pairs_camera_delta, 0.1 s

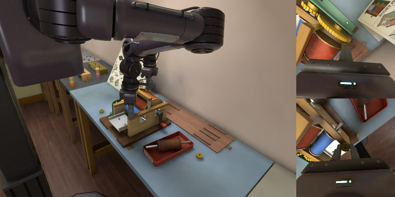R -74 65 780, -4 87 49, 2 49 -87, 27. L 2 -61 969, -3 87 49, 32 -46 83, 0. Base. Camera 1444, 4 -87 -49

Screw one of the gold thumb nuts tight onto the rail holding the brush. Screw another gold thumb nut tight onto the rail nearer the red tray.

R: position x=+2 y=+0 z=-1 rotation rx=-1.0 ry=+22.6 rz=+12.9 grip=-10 | L: position x=+0 y=+1 z=+0 rotation rx=+0.9 ry=-23.9 rz=-13.5 | base forward=+0 left=+0 turn_left=+0.0
